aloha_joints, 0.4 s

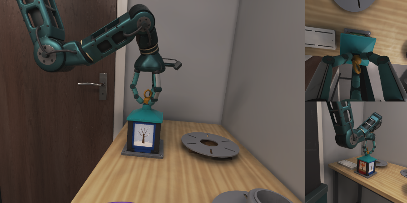R joints 19 11 111 37 -102 128, 449 -61 171, 0 0 -100, -67 -74 1, 24, tips 0 -20 152, 18 10 152, -18 10 152. Torso joints 833. Base. Camera 302 -603 275, 29 94 -19, 96 -28 7
[0.335, 0.200, 1.943, 0.644, -1.778, 2.231, 0.16, 0.000, -0.020, 0.152, 0.018, 0.010, 0.152, -0.018, 0.010, 0.152, 0.833, 0.000, 0.000, 0.000]

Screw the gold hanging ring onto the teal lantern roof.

[0.308, 0.154, 2.007, 0.512, -1.651, 2.456, 0.04, 0.000, -0.011, 0.148, 0.004, 0.003, 0.145, -0.004, 0.002, 0.145, 0.833, 0.000, 0.000, 0.000]
